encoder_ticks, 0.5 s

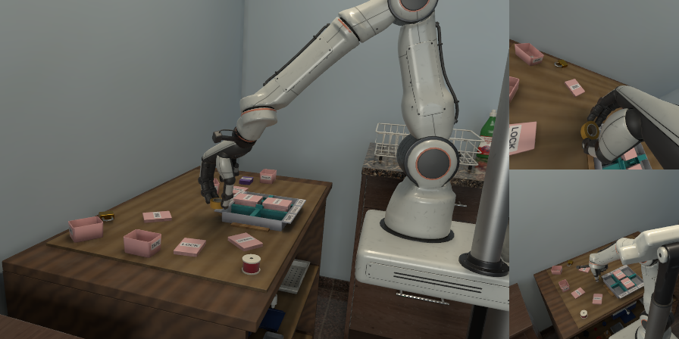R joints -10 7 128 -66 33 80, 581 16 96, -1 -1 -100, 86 -51 0, 37, tips 22 37 177, 34 95 178, 9 95 178, -15 59 86, -31 57 78. Torso joints 502. Base. Camera 153 1012 459, 30 -92 -25, -95 -32 4
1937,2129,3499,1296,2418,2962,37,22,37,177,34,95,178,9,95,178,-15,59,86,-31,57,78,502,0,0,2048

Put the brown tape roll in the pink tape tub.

1843,2222,3376,1392,2367,2825,22,22,41,176,34,93,178,9,93,177,-15,59,86,-30,57,78,502,0,0,2048
